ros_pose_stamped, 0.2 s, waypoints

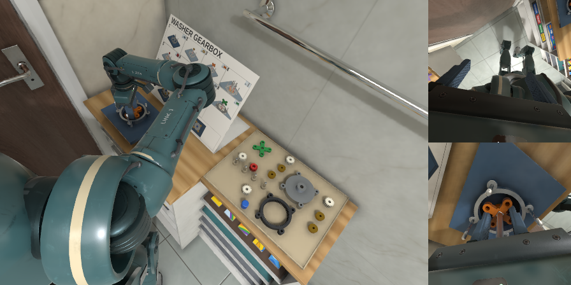R 521 -108 39, 0 -1 -100, -100 4 0, 37. L 241 243 453, 0 0 -100, 0 -100 0, 110. Base. Camera -56 -344 679, 57 -7 -82, -2 -100 8
right_pose: {position: {x: 0.5206, y: -0.1078, z: 0.0387}, orientation: {x: 0.692, y: -0.722, z: 0.003, w: 0.002}}
right_gripper: {position: 0.0369}
left_pose: {position: {x: 0.2405, y: 0.2431, z: 0.4534}, orientation: {x: 1.000, y: 0.000, z: 0.000, w: 0.000}}
left_gripper: {position: 0.1100}
base: {forward: 0.0000, left: 0.0000, turn_left: 0.000}

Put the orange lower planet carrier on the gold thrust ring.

right_gripper: {position: 0.0519}
